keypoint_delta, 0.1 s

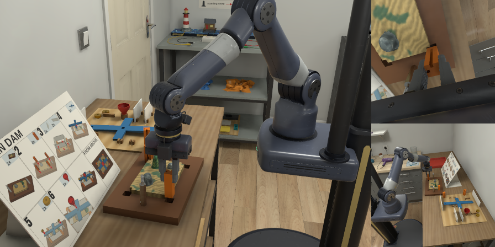R -41 551 854, 0 100 0, 97 0 -25, 21. Base. Camera 1492, 0 42 91, 100 -1 0

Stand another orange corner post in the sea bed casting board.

R500506500521500494480500505 B500500500
